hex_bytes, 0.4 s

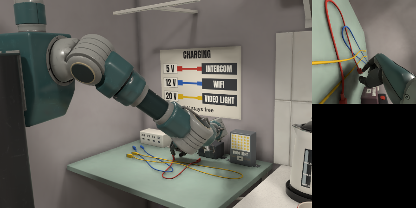R 71 430 1246, -21 75 63, -97 -25 -3, 5, tips 15 33 124, 15 61 125, 6 44 74, -10 40 66, -21 39 60. Base. Camera 455, -1 17 99, 100 5 0

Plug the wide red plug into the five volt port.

836888841800800800F28800800800800800800800800800800800800800800800800800800
